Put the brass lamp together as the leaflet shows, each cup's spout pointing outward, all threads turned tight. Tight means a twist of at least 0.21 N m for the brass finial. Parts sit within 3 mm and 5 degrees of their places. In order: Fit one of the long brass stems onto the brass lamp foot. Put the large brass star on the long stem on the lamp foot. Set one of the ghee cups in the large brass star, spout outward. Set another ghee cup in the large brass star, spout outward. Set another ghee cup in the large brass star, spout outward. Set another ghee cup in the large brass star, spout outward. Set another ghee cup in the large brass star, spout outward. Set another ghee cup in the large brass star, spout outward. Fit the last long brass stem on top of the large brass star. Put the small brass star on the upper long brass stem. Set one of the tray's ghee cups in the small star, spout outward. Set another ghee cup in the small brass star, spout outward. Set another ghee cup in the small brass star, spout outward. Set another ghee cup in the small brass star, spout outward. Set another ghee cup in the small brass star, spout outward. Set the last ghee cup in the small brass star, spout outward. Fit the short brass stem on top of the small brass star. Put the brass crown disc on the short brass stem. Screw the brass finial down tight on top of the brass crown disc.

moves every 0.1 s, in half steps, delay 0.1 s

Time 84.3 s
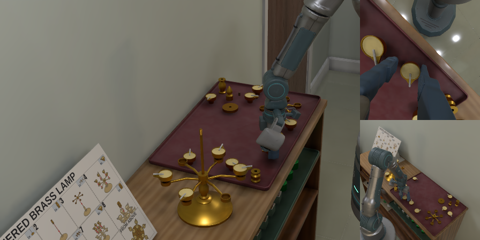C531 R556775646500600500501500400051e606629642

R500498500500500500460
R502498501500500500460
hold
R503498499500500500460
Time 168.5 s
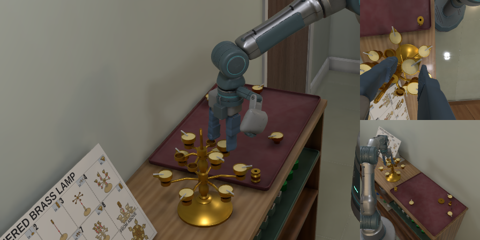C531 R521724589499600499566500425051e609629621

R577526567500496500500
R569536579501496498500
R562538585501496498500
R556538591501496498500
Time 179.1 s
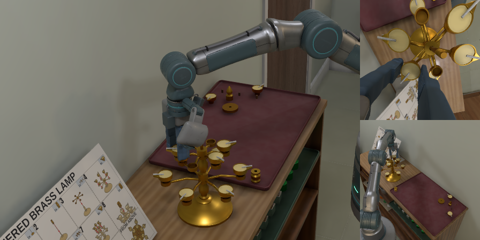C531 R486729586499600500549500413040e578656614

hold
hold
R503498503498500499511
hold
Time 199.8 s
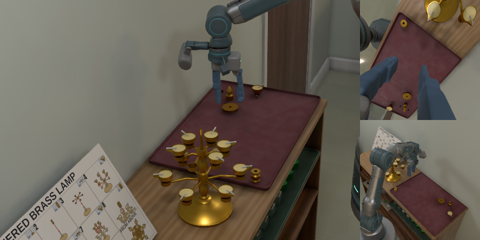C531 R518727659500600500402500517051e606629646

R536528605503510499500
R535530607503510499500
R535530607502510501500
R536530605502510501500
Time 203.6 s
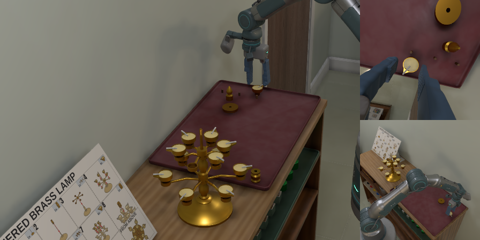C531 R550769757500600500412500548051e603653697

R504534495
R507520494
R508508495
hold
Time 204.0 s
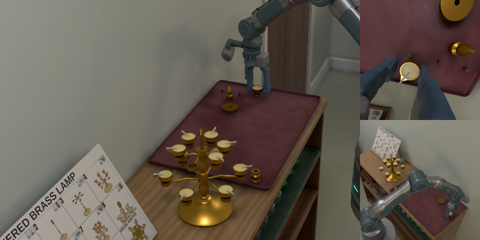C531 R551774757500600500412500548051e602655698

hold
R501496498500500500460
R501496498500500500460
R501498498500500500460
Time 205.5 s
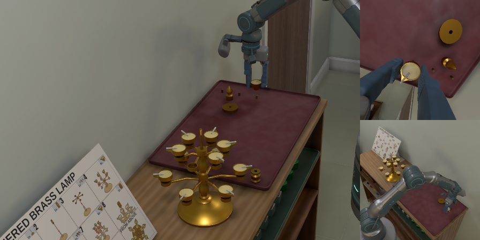C531 R548762744500600501403499525040e605643685

R474452397498444499500
R472454396498442499500
R473454394498442499500
R474456392498442499500
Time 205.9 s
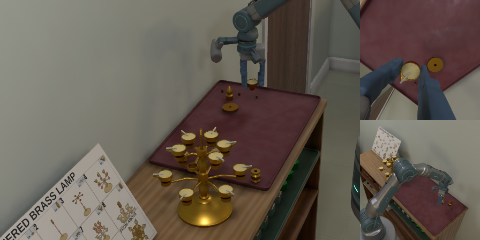C531 R542752723500600501401500484040e607636673

R474456392498442499500
R473456394498442499500
R473456394500442500500
R471456393500442500500
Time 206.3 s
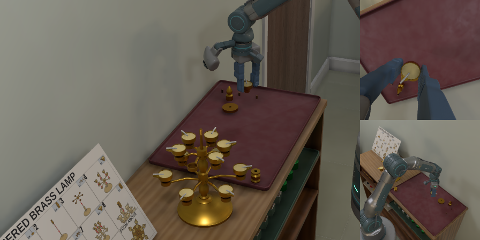C531 R535743699500600501419500441040e609630661

R471456393498442499500
R473458394498444499500
R473456394498444499500
R474456392500442500500
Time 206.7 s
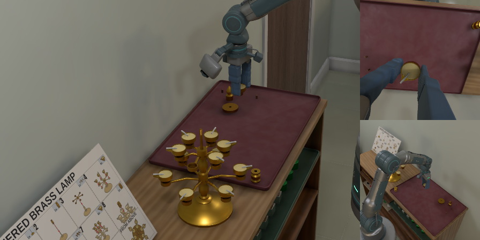C531 R530736681500600501445501416040e611628652

R471456393500442500500
R473456394498442499500
R473458394498442499500
R472456396498442499500
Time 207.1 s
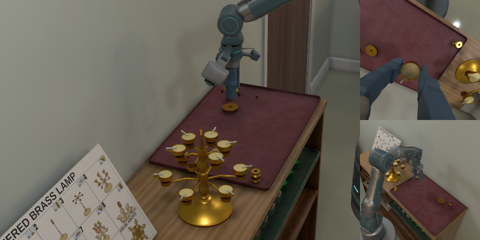C531 R524727659500600501484501401040e611627644

R472456396500442500500
R472458396498442499500
R475458395498442499500
R474458397498444499500
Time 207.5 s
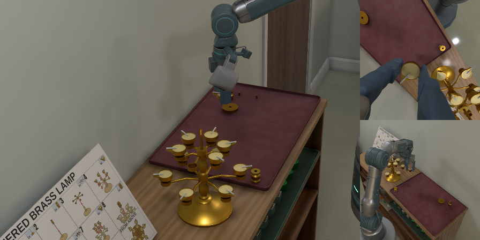C531 R517718635500600501531501405040e609628637

R474456397500444500500
R474458397500442500500
R475458395500442500500
R474458397498442499500
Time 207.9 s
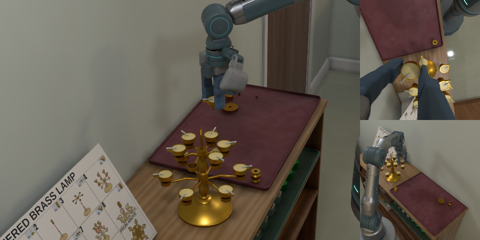C531 R511709613499600501566501425040e604631629

R474458397498442499500
R474462397498442499500
R473470394499442502500
R473486394499440502500
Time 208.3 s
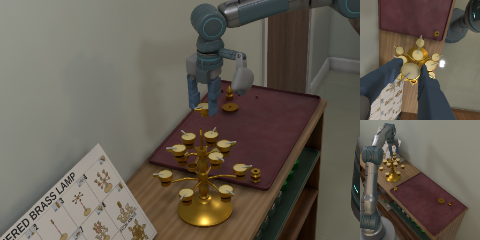C531 R505702594500600501589500454040e596638619

R474514399500442500500
R476542410500448500500
R482570434500462500500
R491584460497476501500
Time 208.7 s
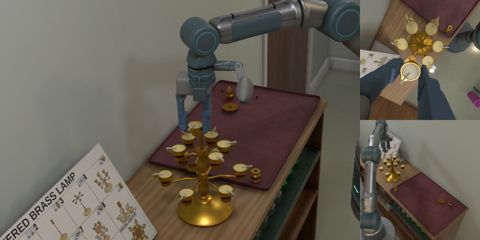C531 R499710573500600502600500494040e587648609

R497576484497488501500
R500554496
R502526501
R504508501
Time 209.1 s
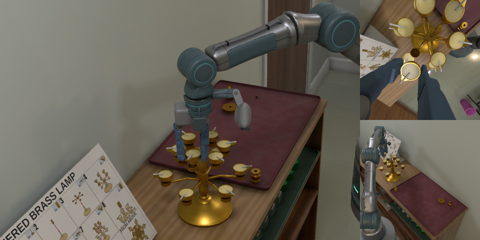C531 R498722570500600501600500500040e586650607

hold
hold
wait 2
R502498505
R502498507
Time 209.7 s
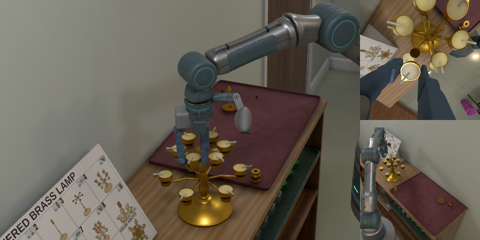C531 R498722570500600500600500500040e586650608

hold
R503496503
hold
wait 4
R501504520
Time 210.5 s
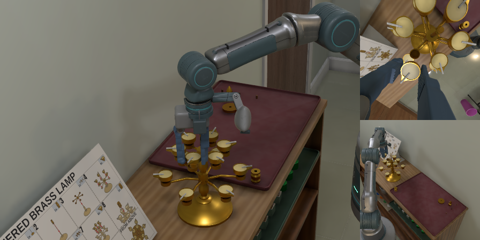C531 R498722571500600500600500500040e586650608

R499510536498502499500
R498512540
R500510530498502499500
R501512515
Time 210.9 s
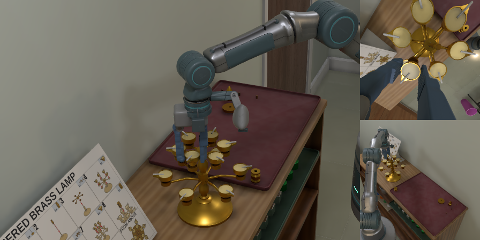C531 R498725577500600499600500499040e586649611

R502514507
R503514503
R503512503
R503506503
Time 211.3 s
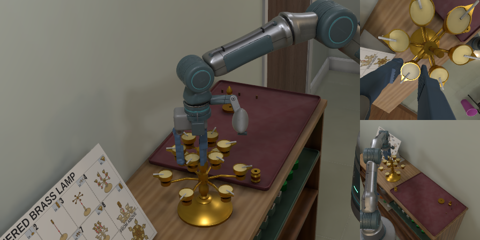C531 R498729578500600499600500499040e585649611

hold
hold
R501500503500500500511
hold
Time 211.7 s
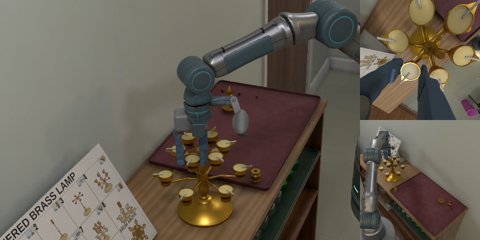C531 R498729578500600499600500499040e585649611

hold
R504498501
R504496501
hold
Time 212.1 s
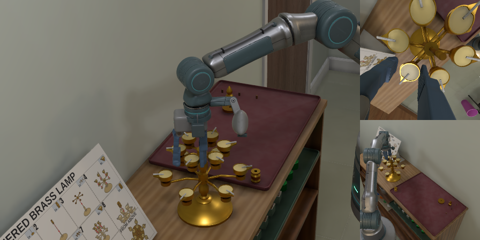C531 R498729578500600499600500499051e585649611

hold
hold
R506476502
R510454502
R514428509500502500500
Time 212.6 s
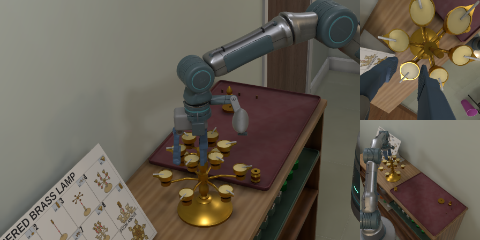C531 R498724578500600499600500499051e587648612

R518420521500504500492
R529436549500510500500
R541462573500516500500
R552490590500520500500
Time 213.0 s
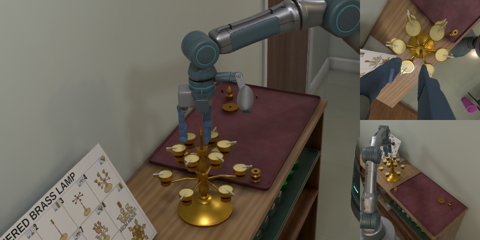C531 R503713586500600499600500492043e593640617

R560510592500522500500
R568522587501522498500
R575524579503522499500
R586524568503522499500
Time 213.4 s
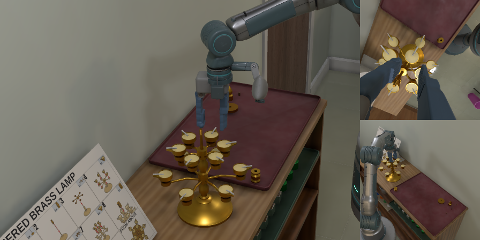C531 R519718605500600500597500475043e607630626

R591526559500522500500
R591538549500520500500
R582554539501516498500
R566576529501512498500
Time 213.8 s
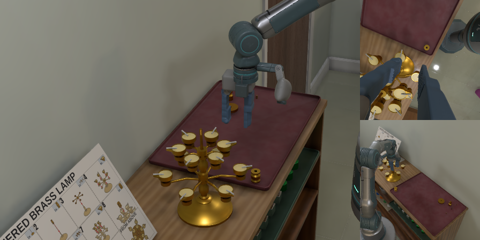C531 R535726614499600500593500463043e620623631

R547592522501510498500
R532602516503508499500
R522606510
R515604506500502500500
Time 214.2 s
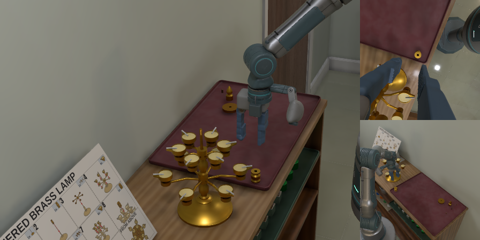C531 R542746617500600501591500458043e616624630

R511598504
R508576503
R504552501
R502524501
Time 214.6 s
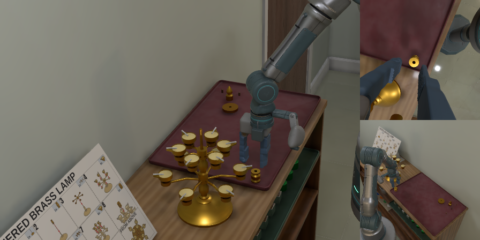C531 R543763618501600500591500458043e607629629

hold
hold
hold
R502498501
hold
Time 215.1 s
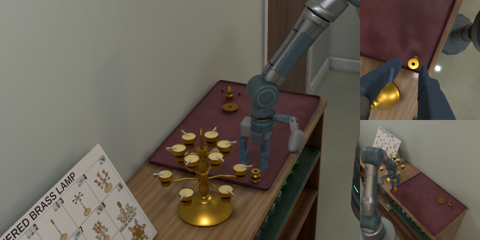C531 R543764617500600500591500458043e606629629

hold
R503498499
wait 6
R502514507500502500500
R503530510
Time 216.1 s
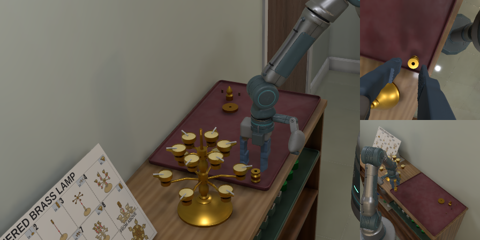C531 R543765618500600500590500457043e605630629

R503544510
R500546504
R499536504
R497522503
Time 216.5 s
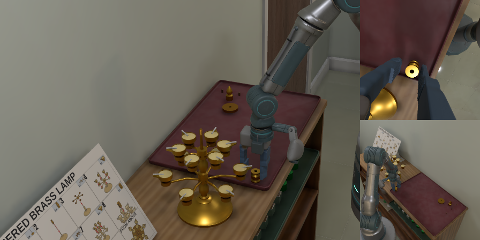C531 R543775619501600500590500457043e599634628

R497508503499500502500
hold
hold
R502498501500500500460
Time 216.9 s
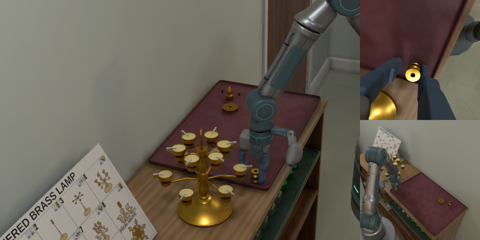C531 R542776619500600500590500457043e598635628

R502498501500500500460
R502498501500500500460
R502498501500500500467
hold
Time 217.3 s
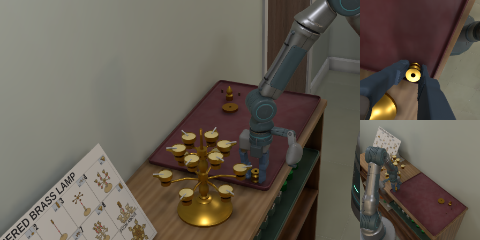C531 R542776619500600500590500457026e598635628

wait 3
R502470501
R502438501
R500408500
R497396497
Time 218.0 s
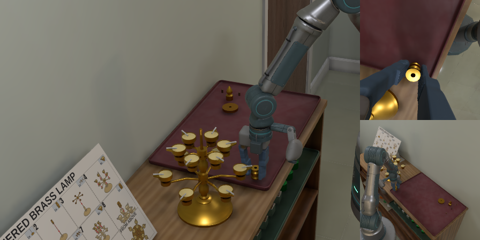C531 R542768619500600500590500457027e605630629

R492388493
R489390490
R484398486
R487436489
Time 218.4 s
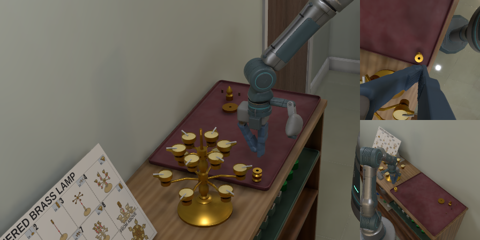C531 R540746617500600500590500457000e616624631

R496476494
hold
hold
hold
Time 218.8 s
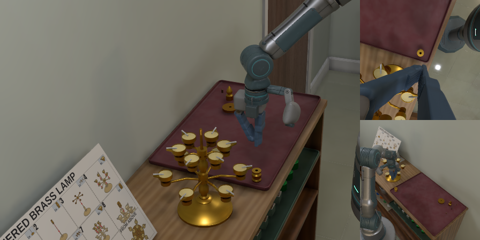C531 R539741616500600500590500457000e617624631

R514512507500500500540
R523532513500500500540
R527556514500500500540
R521572512499498502529
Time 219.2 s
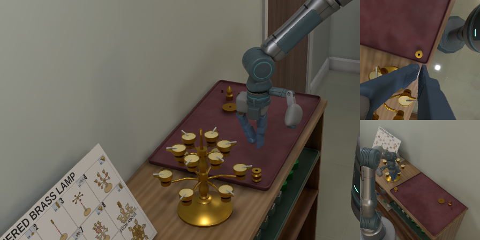C531 R542746617500600500590500457027e616624631

R516576508
R509570505500500500500
R506554502
R504536501
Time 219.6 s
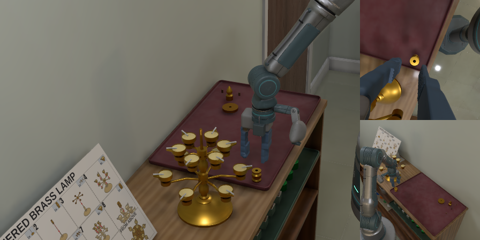C531 R544761619501600500590500457043e608628630

R504516501
hold
hold
hold
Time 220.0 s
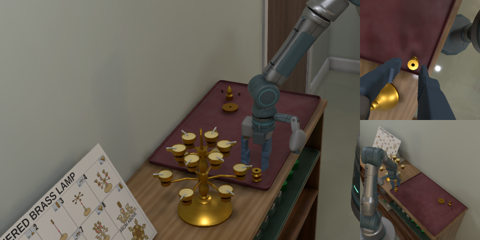C531 R544765619500600500590500457043e607629629

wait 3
R501516503
R500534504
R500546504
R501544503499500502500
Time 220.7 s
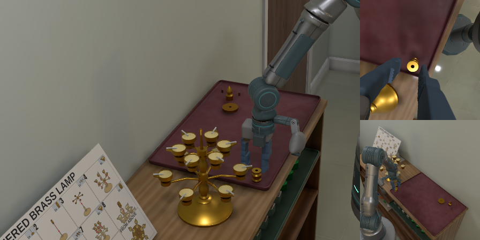C531 R544769619500600500590500457043e602632629

R499532502
R497518503
R497508503
hold
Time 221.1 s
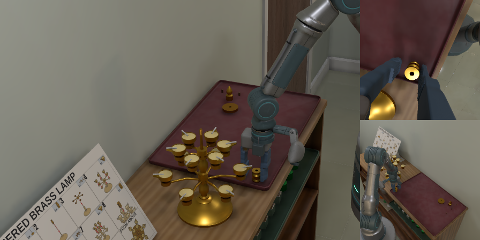C531 R543776620500600500590500457043e598634628

hold
R502496501500500500460
R502496501500500500460
R501496503500500500460
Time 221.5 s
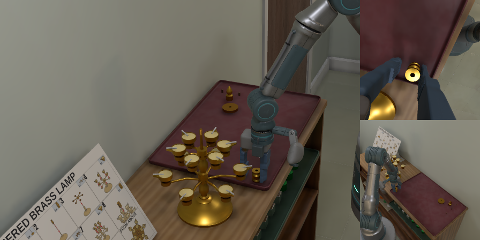C531 R543776620500600500590500457027e598634628

R502498501500500500473
R502498501
hold
hold
R502470501
